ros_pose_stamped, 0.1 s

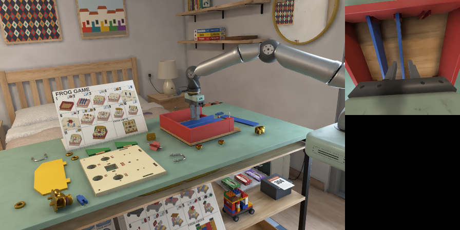R 607 408 81, 0 0 -100, 100 4 0, 31. Base. Camera -511 1092 502, 86 -42 -29, -46 -88 -7
pose: {position: {x: 0.6072, y: 0.4082, z: 0.0811}, orientation: {x: -0.693, y: -0.720, z: 0.002, w: 0.000}}
gripper: {position: 0.0307}
base: {forward: 0.0000, left: 0.0000, turn_left: 0.000}

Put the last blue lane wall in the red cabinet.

pose: {position: {x: 0.6067, y: 0.3904, z: 0.1082}, orientation: {x: -0.714, y: -0.700, z: 0.002, w: 0.000}}
gripper: {position: 0.0637}
base: {forward: 0.0000, left: 0.0002, turn_left: 0.000}
